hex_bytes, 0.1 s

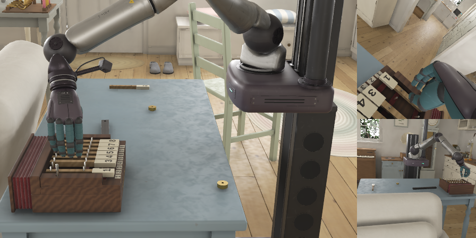R -221 508 1104, 4 100 -5, 22 -6 -97, 15, tips 16 32 124, 21 63 125, 4 61 125, -13 61 121, -28 63 109. Base. Camera 1431, 1 36 93, 100 -2 0

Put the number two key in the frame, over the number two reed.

7FE8067C6800800800D90800800800800800800800800800800800800800800800800800800
